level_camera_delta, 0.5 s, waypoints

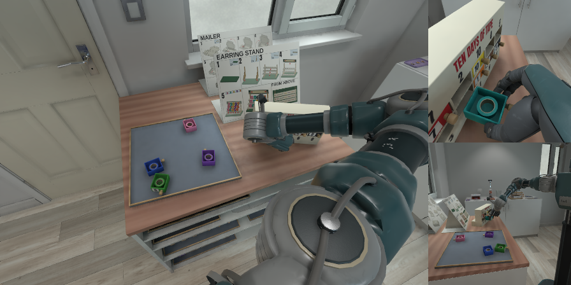R 232 529 491, 5 87 50, 100 0 -9, 43, tips 15 16 124, 24 74 125, 6 74 125, -10 42 56, -22 42 51. Base. Head -50 48. Camera 1421, 0 74 67, 100 0 0

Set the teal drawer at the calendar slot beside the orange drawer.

R500501505501501500485t501522496i499489498m500489497r500500500l501500500 B500500500
